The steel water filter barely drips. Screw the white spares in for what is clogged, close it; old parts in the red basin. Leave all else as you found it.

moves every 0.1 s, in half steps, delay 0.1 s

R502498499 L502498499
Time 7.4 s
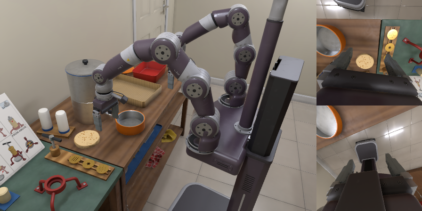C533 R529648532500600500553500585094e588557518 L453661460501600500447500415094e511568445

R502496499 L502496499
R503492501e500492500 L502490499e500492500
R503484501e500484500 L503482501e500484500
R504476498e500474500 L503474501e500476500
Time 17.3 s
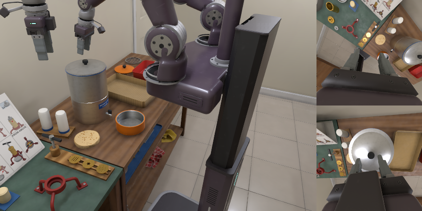C533 R413612535478597506524500597050e487526517 L411579443501600500490500599056e470486428

R502510500
hold
hold
R502498500
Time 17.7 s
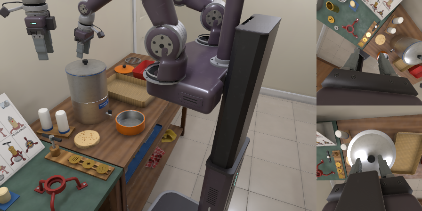C533 R413614535477597506525500597050e487527517 L412579442501600500490500599056e470486428

hold
hold
hold
R506496499 L506496501
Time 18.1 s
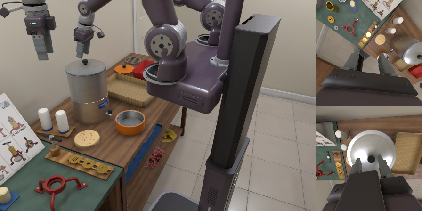C533 R412614535476597506525500597050e487527517 L411579443501600500490500599056e470486428

L508496502
R506496501
R504496501 L504496501
hold
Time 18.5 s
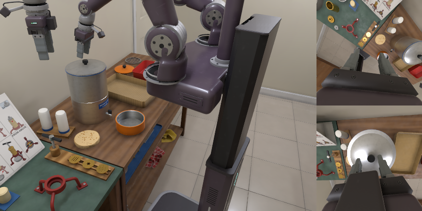C533 R413614535476597506525500597050e487526517 L412578443501600500490500599056e470485428

hold
R507516504
R511532507500502500500
R509540506
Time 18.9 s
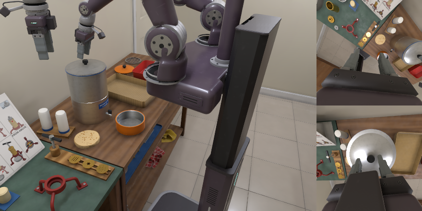C533 R413616536477597506525500597050e487527517 L412578443501600500490500599056e470485428

R505538503
R504526501
R504512501500500500472
R504500501 L504498499
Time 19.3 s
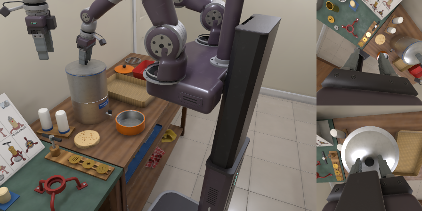C533 R414623536477597506525500597035e486532517 L412578443501600500490500599056e470485428

R504492501
R504488501
R504486501
R504488499500500502493
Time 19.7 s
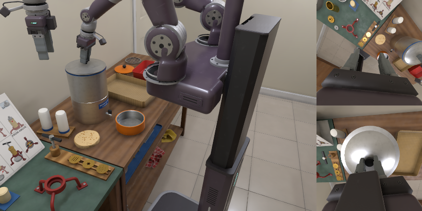C533 R414622537477597506525500597027e486531517 L412578443501600500490500599056e470485428

R504486499500500502504
R504476501
R502466500
R502476500
